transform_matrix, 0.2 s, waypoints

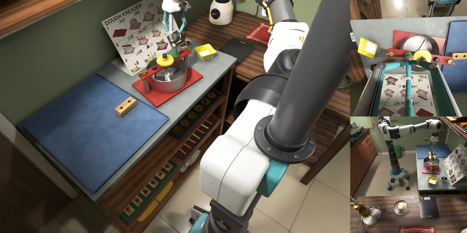R 589 -467 1064, 1 1 -100, 53 85 1, 0, tips 0 -6 200, 4 3 200, -6 3 200. Base. Camera -32 250 1677, 42 -47 -78, -78 -63 -5
matrix: -0.848 0.530 0.006 0.589 0.530 0.848 0.008 -0.467 -0.001 0.010 -1.000 1.064; gripper: 0.000; thumb: 0.000 -0.006 0.200; index: 0.004 0.003 0.200; middle: -0.006 0.003 0.200
base: 0.000 0.000 0.000

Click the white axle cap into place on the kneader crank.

matrix: -0.848 0.530 0.005 0.589 0.530 0.848 0.021 -0.466 0.007 0.021 -1.000 1.046; gripper: 0.012; thumb: 0.000 0.010 0.193; index: -0.016 -0.009 0.190; middle: 0.015 -0.009 0.190
